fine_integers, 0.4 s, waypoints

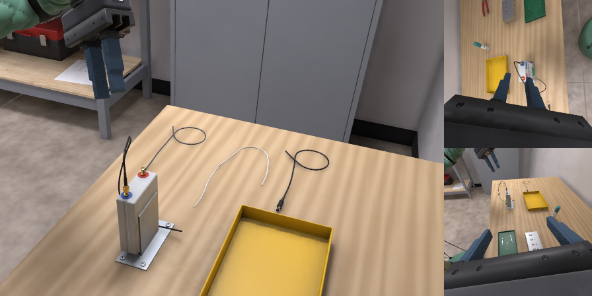R 618 -123 296, 19 87 -46, 97 -11 21, 110. L 586 342 252, 36 -48 -80, -79 30 -54, 30. Camera 877 -197 553, -18 81 -55, 97 26 6
61828,-12349,29629,-16117,-16387,-11856,11000,58641,34234,25177,-15489,24837,-9761,2998

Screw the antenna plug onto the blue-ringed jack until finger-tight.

done
